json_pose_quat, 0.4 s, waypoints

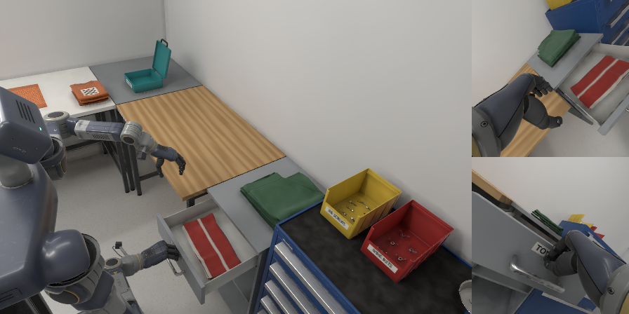R 391 9 747, 69 -1 -73, 73 -2 69, 0, tips 14 39 124, 21 48 125, 5 48 124, -13 51 121, -28 54 109. L 490 224 958, 7 -8 -99, -94 32 -9, 62, tips 15 -8 125, 21 -85 126, 4 -86 125, -12 -87 121, -28 -88 109. Base. Camera 134 -700 1857, 46 63 -63, 84 -54 8
{"right": {"position": [0.391, 0.009, 0.747], "rotation": [0.264, 0.664, 0.650, 0.259], "gripper": 0.000, "thumb": [0.014, 0.039, 0.124], "index": [0.021, 0.048, 0.125], "middle": [0.005, 0.048, 0.124], "ring": [-0.013, 0.051, 0.121], "little": [-0.028, 0.054, 0.109]}, "left": {"position": [0.490, 0.224, 0.958], "rotation": [0.005, -0.582, 0.811, -0.051], "gripper": 0.062, "thumb": [0.015, -0.008, 0.125], "index": [0.021, -0.085, 0.126], "middle": [0.004, -0.086, 0.125], "ring": [-0.012, -0.087, 0.121], "little": [-0.028, -0.088, 0.109]}, "base": [0.000, 0.000, 0.000]}

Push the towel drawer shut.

{"right": {"position": [0.428, 0.009, 0.747], "rotation": [0.271, 0.660, 0.648, 0.268], "thumb": [0.014, 0.042, 0.122], "index": [0.022, 0.050, 0.125], "middle": [0.005, 0.049, 0.125]}, "left": {"index": [0.021, -0.085, 0.125], "middle": [0.004, -0.085, 0.125], "ring": [-0.012, -0.086, 0.121]}}
